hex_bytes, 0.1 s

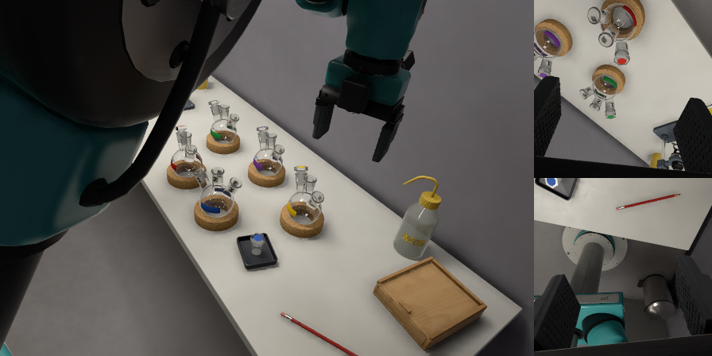R 144 239 451, 0 100 0, 84 0 -54, 80. L -261 270 812, 26 96 5, -91 23 35, 94. Camera 625, 6 58 81, 99 -10 0

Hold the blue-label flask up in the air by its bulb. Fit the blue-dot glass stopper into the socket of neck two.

83A78D8A47FF7FA78933B8917BF8928FA7A9668000
